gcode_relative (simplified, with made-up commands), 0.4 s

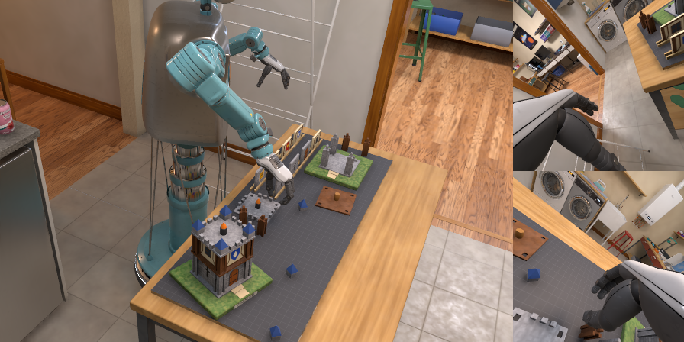R 268 -508 130, 0 0 -100, 70 -71 0, 32, tips 15 23 124, 24 70 125, 6 70 125. L 353 284 107, -4 0 -100, -100 0 4, 96, tips 15 12 123, 21 -106 124, 4 -106 125. Base. Camera 18 -1700 1059, 12 81 -57, 99 -10 7

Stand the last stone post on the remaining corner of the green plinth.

T1 G91 G1 X-70.2 Y-63.1 Z-6.0 A-0.1 B0.4 C-2.9 S32.0
